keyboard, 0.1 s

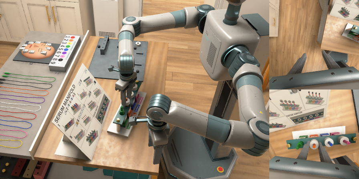R -28 1049 1010, 0 100 0, 55 1 84, 37. L 89 904 594, 0 100 0, -19 0 98, 71. Base. Camera 1181, 1 69 72, 100 -2 0

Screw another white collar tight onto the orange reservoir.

R> e10 x10
